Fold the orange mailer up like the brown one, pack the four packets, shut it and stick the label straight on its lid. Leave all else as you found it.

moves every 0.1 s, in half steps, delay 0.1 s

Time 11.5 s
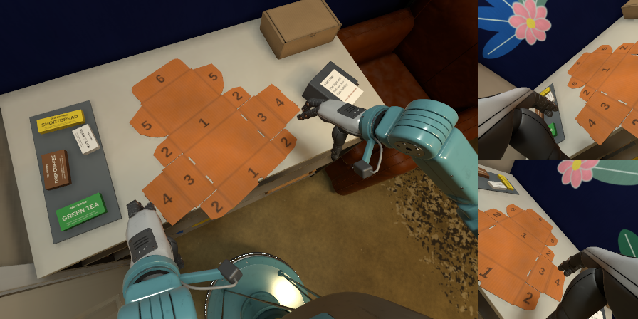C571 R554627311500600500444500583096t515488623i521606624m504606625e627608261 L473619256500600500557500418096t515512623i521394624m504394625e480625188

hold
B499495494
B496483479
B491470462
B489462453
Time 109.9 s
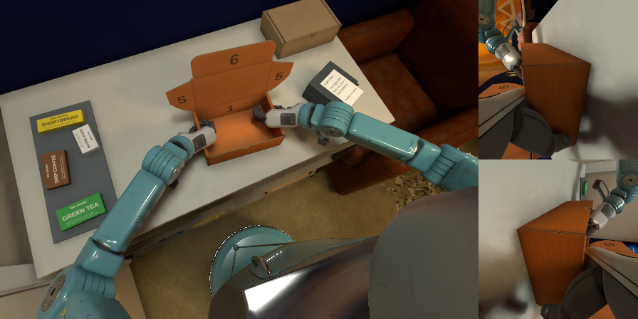C571 R534662347480567572404500473032t515523624i521570625m504571625e632625292 L481668332476568569405499468004t515462624i520443625m504443626e438628229

R497412483490516507500
R489404480477536517500
R482398479465554524500
R479394479456566530500
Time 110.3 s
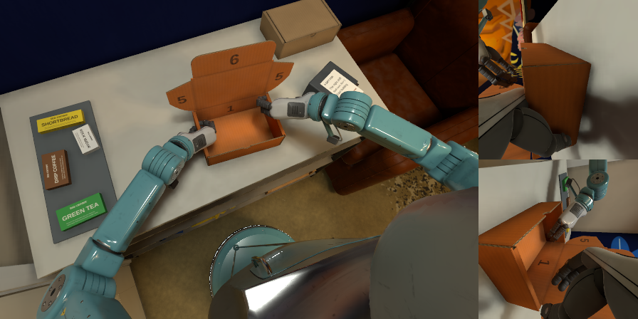C571 R534645344485572568401493486032t515523624i521570625m504571625e630625292 L481668332476568569405499468004t515462624i520443625m504443626e438628229

R475390480455572534500
R472392483456572535500
R463394494463572537500e367488537
R450396510472574540500e384452559
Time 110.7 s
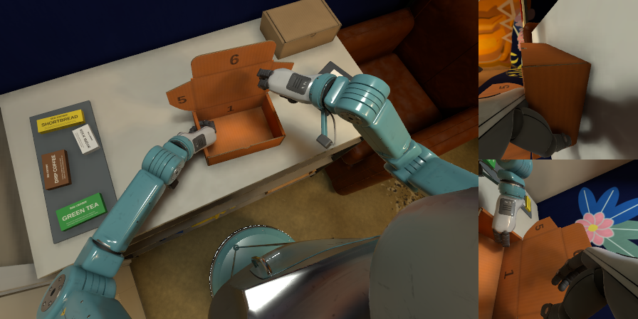C571 R529623339495588546412474540032t515523624i521570625m504571625e607631294 L481668332476568569405499468004t515462624i520443625m504443626e438628229

R436398524483576542500e401422573
R426398537493578544500e398410562
R439420532497560534500e411430532
R467460516500530517500e453468510
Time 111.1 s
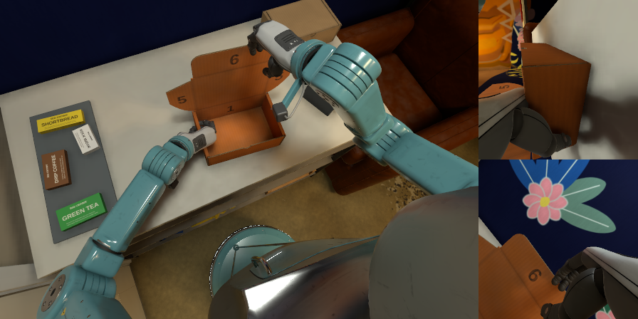C571 R516601343489592537457462582032t515523624i521570625m504571625e584617307 L481668332476568569405499468004t515462624i520443625m504443626e438628229

hold
hold
hold
hold
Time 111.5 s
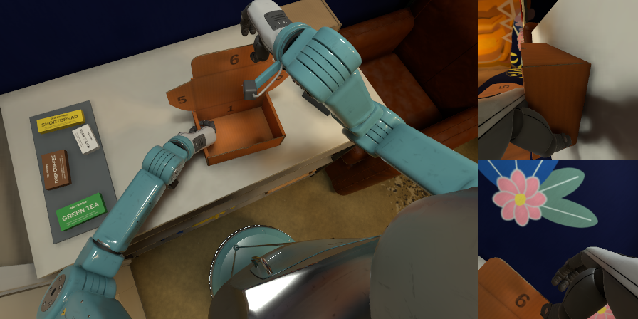C571 R512596345487591539471459587032t515523624i521570625m504571625e577613308 L481668332476568569405499468004t515462624i520443625m504443626e438628229

hold
R501500499
hold
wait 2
R496526510t500505500i501495500m500495500
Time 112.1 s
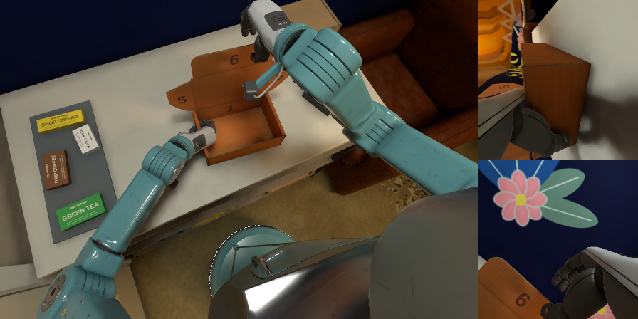C571 R512596344487591539471459587032t515523624i521570625m504571625e578613308 L481668332476568569405499468004t515462624i520443625m504443626e438628229

R491550520
R491560525t500505500i500495500m500495500
R493554524t500501500i500499500m500499500
R497536514t501506499i499496499m500498500
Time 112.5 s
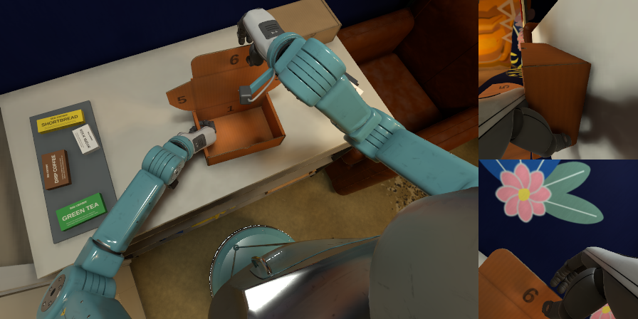C571 R511604348488591539471460587023t515528624i521566625m504566625e580617306 L481668332476568569405499468004t515462624i520443625m504443626e438628229

Rt500501500i500498500m500498500
Rt501504499i500497499
Rt501512497i500492498m500496499
Rt500502500i500499500m500499500
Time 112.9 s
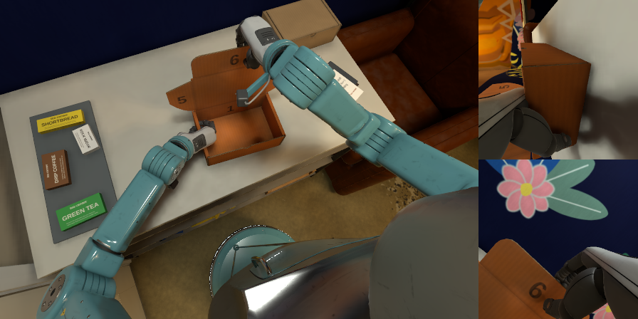C571 R511609349487591539471459587017t515531624i521563625m504564625e582619305 L481668332476568569405499468004t515462624i520443625m504443626e438628229

Rt500506498i500497499m500497499
Rt499493502i500505502m500502501
R499498501
hold
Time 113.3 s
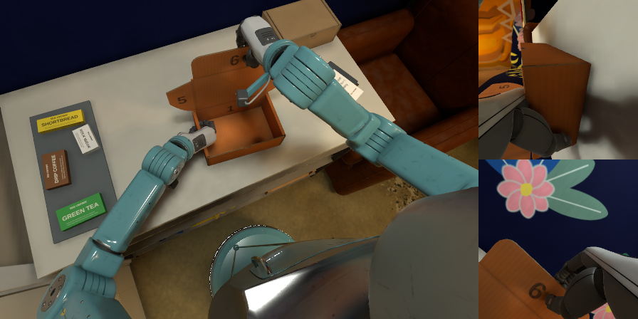C571 R511609349487591539471459587012t515535623i521561625m504562625e582619305 L481668332476568569405499468004t515462624i520443625m504443626e438628229

Ri500501500
R500500500500502500500
hold
Rt500505500i500495500m500494500
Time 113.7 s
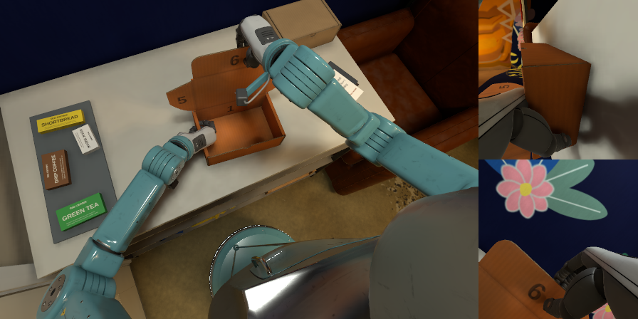C571 R511608350488591539472459587018t515531624i521563625m504564626e582619305 L481668332476568569405499468004t515462624i520443625m504443626e438628229

hold
Rt500505500i500495500m500494500
Rt500505500i500494500m500494500 Lt502478491m500510495
Rt500504500i500494500m500494500
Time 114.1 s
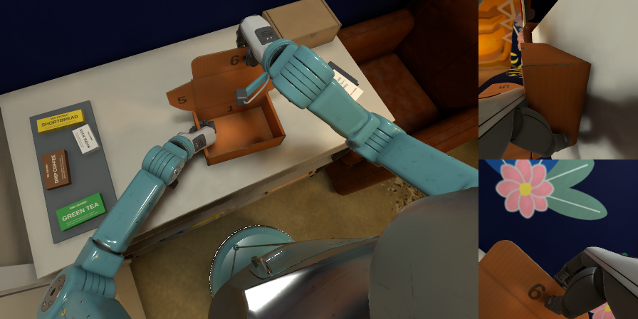C571 R511608350488591539472459587006t515536624i521557626m504557626e582619305 L481668332476568569405499468004t515462624i520443625m504443626e438628229

Rt500504500i500494500m500494499
Rt500501500i500497500m500498499
Rt501513495i499492496m500496497
Rt503525489i499485492m501493496
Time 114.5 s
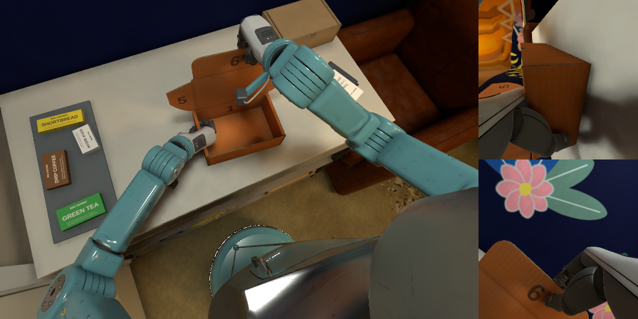C571 R511608350488591539472459587000t515538625i521553626m504553626e582619305 L481668332476568569405499468004t515462624i520443625m503443625e438628229

Rt504532483i498480489m501490494
Rt504530485
Rm500489494
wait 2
R506504480521500507500
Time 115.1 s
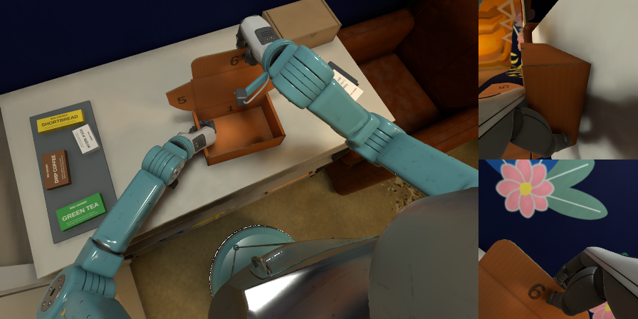C571 R511609349488591539472460587000t515541624i522553625m504553625e582619305 L481668332476568569405499468004t515462624i520443625m503443625e438628229

R511510460542500514500
R514514452551500517500e562546469
R513516456549500516500e561538470
R510518462549500516500e558534468
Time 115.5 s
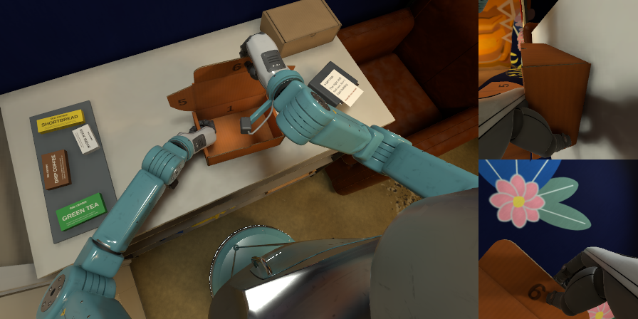C571 R512609344481578559476438575000t515541624i522553625m504553625e590625301 L481668332476568569405499468004t515462624i520443625m503443625e438628229

R509522463551500517500e554530466
R509526466551500517500e548524469
R509530469551500514500e541518473
R507534473551500514500e530514479
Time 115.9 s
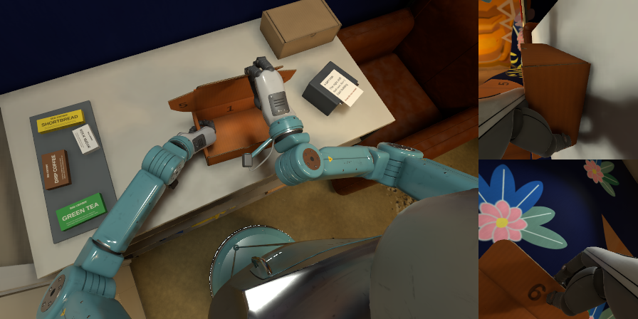C571 R515612337474550583486413548000t515541623i522553625m504554625e601632294 L481668332476568569405499468004t515462624i520443625m503443625e438627229

R504536476552500516500e518510484
R503540483549498516500e504506490
R499542493544498513500e492504497
R494542511531500509500e480500503
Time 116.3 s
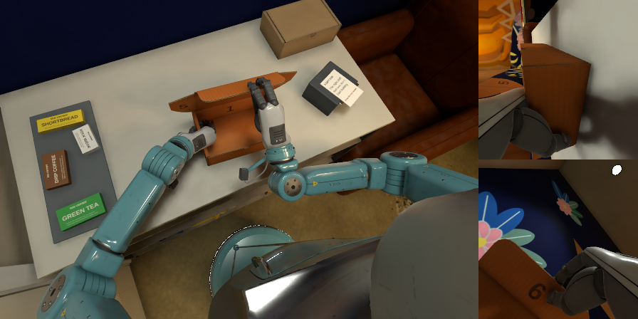C571 R516616332470513594497401513000t515541623i522553625m504554625e605634291 L481668332476568569405499468004t515462624i520443625m503443625e438627229

R489540528518500504500
R487542533
R487544530
R491530520499500499500
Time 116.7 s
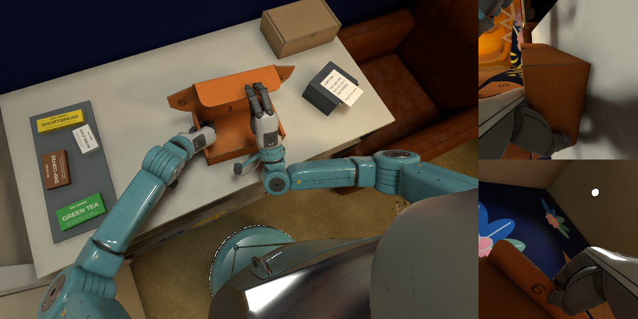C571 R515624336470496595502400496000t515541624i522552625m504553625e599634291 L481668332476568569405499468004t515462624i520443625m503443625e438628229

hold
R497510503
hold
R499500501500500500500 L499500501500500500500
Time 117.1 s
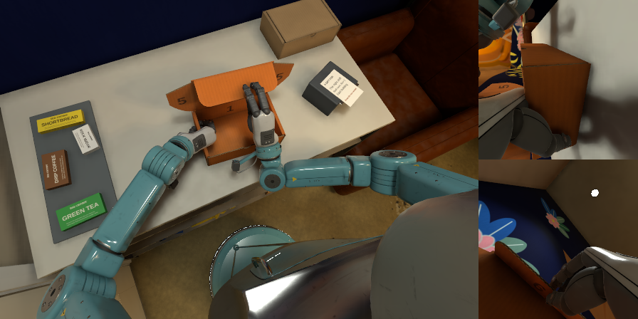C571 R514626338470495595502400495000t515540624i522552625m504553625e599634291 L481668332476568569405499468004t515462624i520443625m503443625e438628229

hold
hold
hold
R500500500500500500500 L500500500500500500500
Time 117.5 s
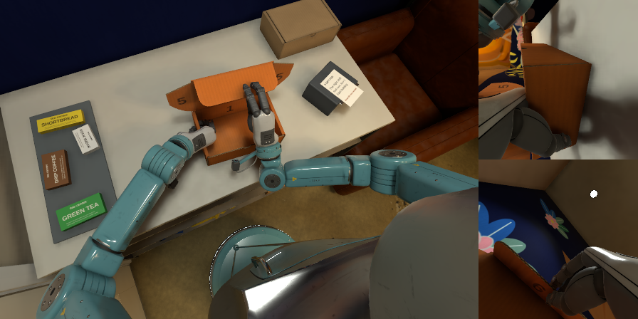C571 R514625338470494595503400494000t515540624i522552625m504553624e599633292 L481668332476569569405499468004t515462624i520443625m503443625e438627229

Lt501479491i500514494
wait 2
Rt505529486i497482491m501491496 Lt501479492i499513495
Rt502514494i498491496m501495498 Lt500490497i499506498m501505498
Rt500499500i501500500m499500500 Lt500501500i499500500m500499500
Ri501501500m499501500 Li500499500
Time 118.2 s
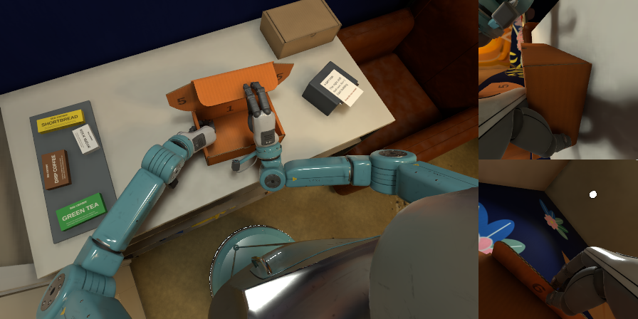C571 R514625337469493595503400494000t515540624i522552625m504553625e599633292 L481668332476569568405499468004t515463624i522443625m503443625e438627230

Rt500499500i501502500m500502500 Lt500501500i500498500m500498500
Rt500499500i500502500m500502500 Lt500501500i500498500m500498500
Rt500497500i500502500m500503500 Lt500503500i500497500m500497500
Rt500491500i500509500m500509500 Lt500510500i500491500m500492500
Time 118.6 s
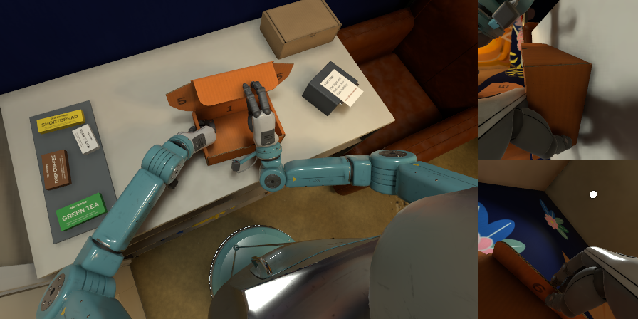C571 R514625337469493595503400494004t515538624i523556625m504556625e599633292 L481668332476569568405499468010t515465625i521440625m503440626e438627230

Rt500486500i500516499m501514499 Lt500514500i500486500m500487500
Rt500487500i498518498m501517498 Lt500517500i500482500m501484500
Ri497515498m501514498 Lt500517500i500482500m501482500
Ri497509499m501509499 Lt500518500i500482500m501482500
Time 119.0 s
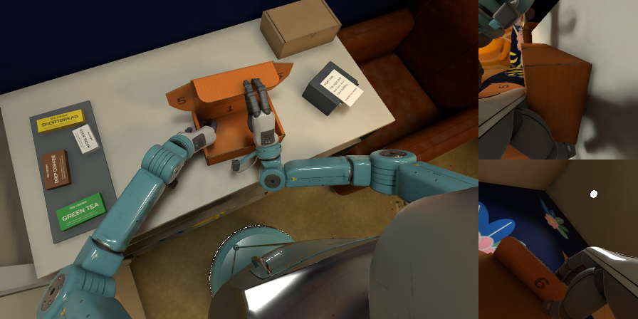C571 R514625338470494595503400494035t515524624i522574624m504574624e599633292 L481668332476569568405499468041t515481625i522424625m504426626e438627230

Ri498504500 Lt500516500i500485500m500485500
Ri500496502m500500501 Li500492500
Ri501493502m500497501
Ri501492501m500495501
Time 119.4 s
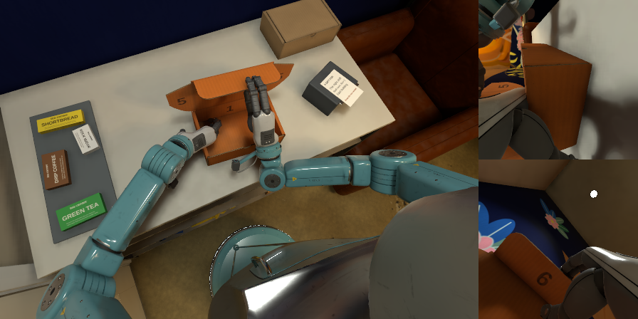C571 R514625338470494595503400494043t515522624i520580624m505580624e599633292 L481668332476569568405499468074t515497625i522408626m504409626e438627230

Ri501492500m500494501
Ri500493500m499495501
Ri500493499m499495500
hold
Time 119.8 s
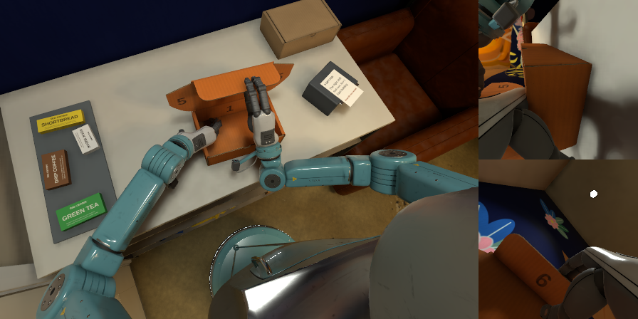C571 R514625338470494595503400494037t515522624i521573626m504574626e599633292 L481668332476569568405499468076t515499625i522408626m504408626e438627230

Rm500497499
Rm500498500
Ri500497500
R504506484496500499500 L501482496504502501500
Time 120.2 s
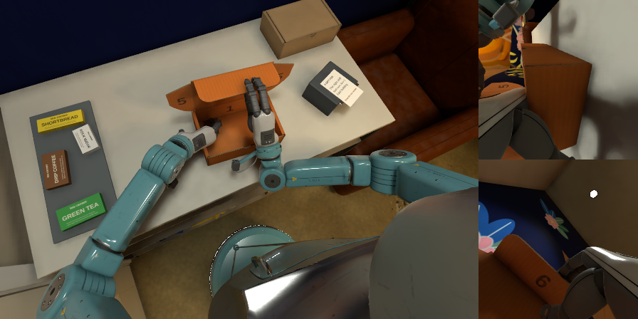C571 R514625338470494595503400494034t515522624i521571625m504572625e599633292 L481668332476569568405499468076t515499625i522408626m504408626e438627230

R511514460494500497500i500498500 L503454492
R514512446486500494500 L503432486503498500500
R514502449475500491500 L501424487501496499500
R513492465455500486500i500499500 L493436482496482493500
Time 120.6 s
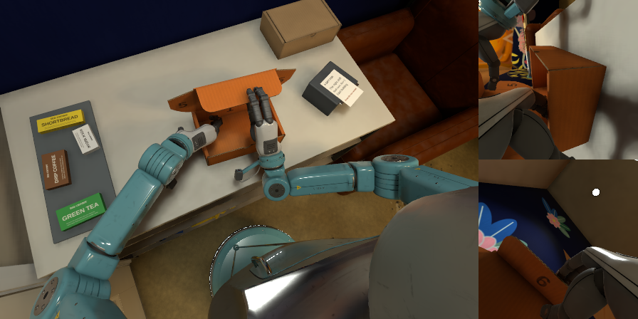C571 R516627331469500595501400500034t515522624i521570626m504571625e602635288 L482659330476567570405499468076t515499625i522408626m504408626e436626228

R509484480434500479500m500500499e525508480 L479454476487462484500
R504482487422500476500m500501500e504506487 L468470467482444476500
R504484490421498474500e479506493 L458480463477430472500
R508494494421494469500i500499499e467500504 L451486462475422469500
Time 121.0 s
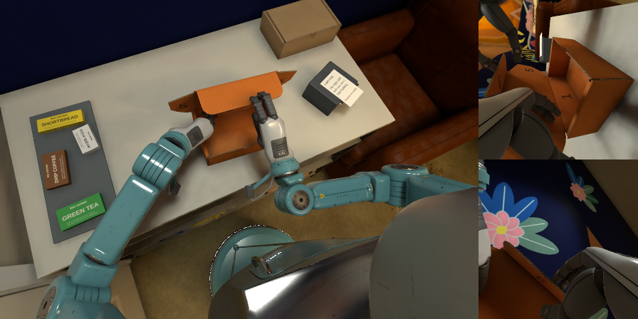C571 R519626325474551582485414549034t515522624i521571626m504572625e605638284 L476649323466577554420506440076t515499625i522408626m504408626e439630224

R514506497422488465500e465492521 L448488462475420469500
R524518501429480460500i500500499e479482532 L442490465477418472500
R534530506436470459500e499478538 L434494467480418475500
R554534511452462460500i500501500e538474538 L424494472484416479500
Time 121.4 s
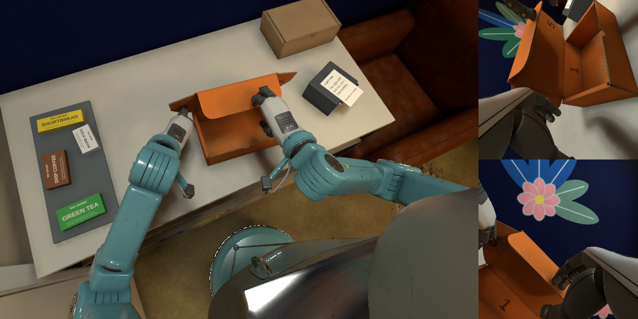C571 R522628323485587547464451580035t515522624i521570625m504573625e601636288 L466647315464591522461507408076t515499625i522408626m504408626e446634224

R572532516469454466500i500501501m500499500 L412496477490414484500
R595526521487446473500 L402498484494414492500
R612522524503440480500 L394500487497412497500
R620520524510434484500 L387500489497412500500
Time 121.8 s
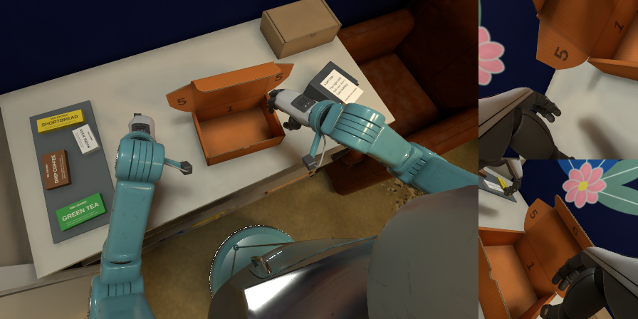C571 R538635326499597522431483570035t515522624i521572625m504572625e617630294 L448646308472596494523501403076t515499625i522408626m504408626e451637228

R623518524513432487500 L383500490499412501500
R622518526513434487500 L383500490499412501500
R622518526513436487500 L384500491500414503500
R595512524511452492500 L384502491500414503500
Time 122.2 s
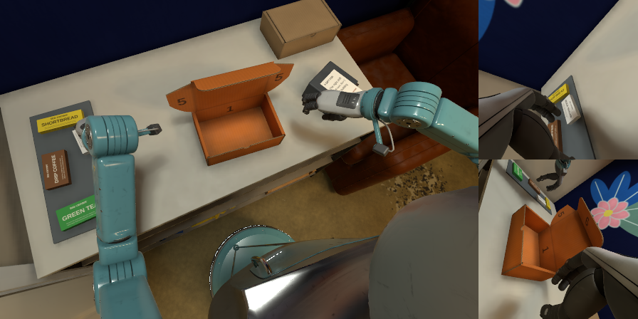C571 R563638332497595531405488527035t515522624i521572626m504572625e654608287 L425646305482596478577499436076t515499625i522408626m504408626e452635237

R548502514507476496500e534432489 L383502490499412501500
Re508478500 L383502490499414501500
L385502490500416503500
L405516490500430503500
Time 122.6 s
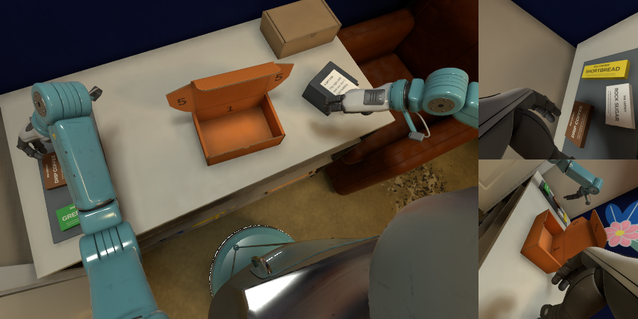C571 R575640335493594535401491505035t515522624i521572626m504572625e664591284 L398647302502596471600499503076t515499625i522408626m504408626e447622254

L439542493499458501500
L470550496500480500500
L489530500
hold
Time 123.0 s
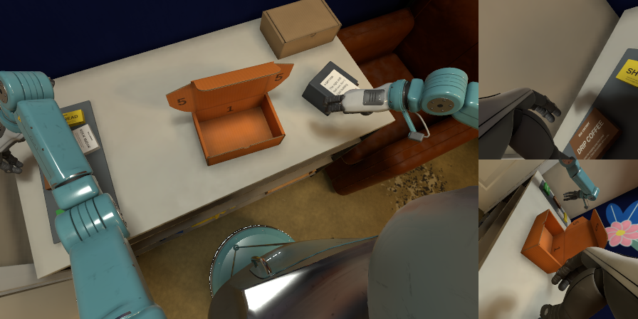C571 R575640335494594535401491505035t515522624i521572626m504572625e664591284 L387654300510596472595499532076t515499625i522408626m504408626e445616259

hold
hold
L500502500
L500504500
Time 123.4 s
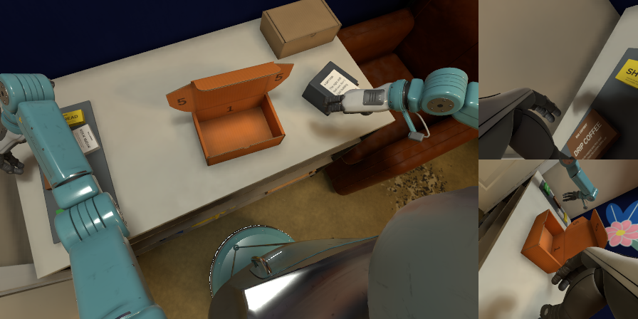C571 R575640335494594535401491505035t515522624i521572626m504572625e664591284 L387654300510596472595500532076t515499625i522408626m504408626e445616259

L499520499
L499540499
L500550497
L499548499
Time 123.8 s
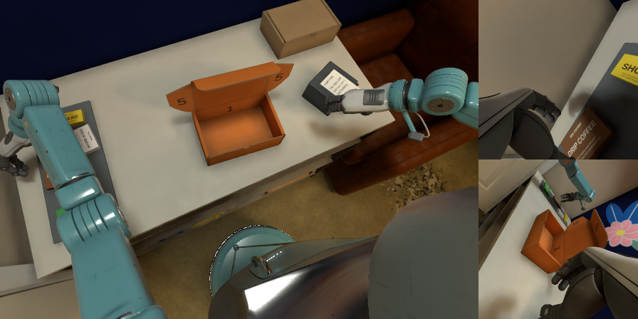C571 R575640335494594535401491505035t515522624i521572626m504572625e664591284 L387660300510596472595499532076t515499625i522408626m504408626e445616259

L499544499
L500540500
L501526501
hold
